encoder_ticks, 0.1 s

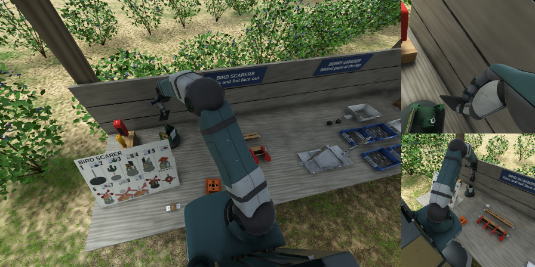R joints -23 43 80 28 1, 667 270 237, -12 -3 -99, 92 36 -12, 0, tips 15 32 125, 21 46 121, 7 47 119. Torso joints 709. Base. Camera 13 160 852, 59 -11 -80, -17 -98 0
1791,2533,2956,2363,2064,0,15,32,125,21,46,121,7,47,119,709,0,0,2048

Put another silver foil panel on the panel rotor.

1756,2548,2950,2337,1908,0,15,44,122,20,41,118,5,42,116,709,0,0,2048
